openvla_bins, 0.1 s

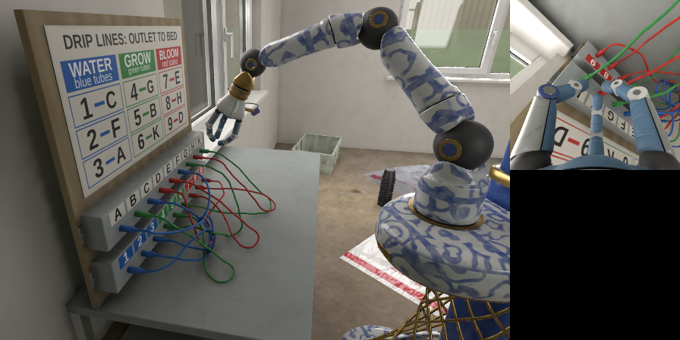R -118 -99 1007, -45 78 44, 4 51 -86, 19, tips 0 -19 146, 14 12 146, -10 10 144. Base. Camera 529, 0 -92 -40

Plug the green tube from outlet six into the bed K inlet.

144 123 122 126 130 121 89 128 124 128 132 130 128 124 130 128 128 128 128
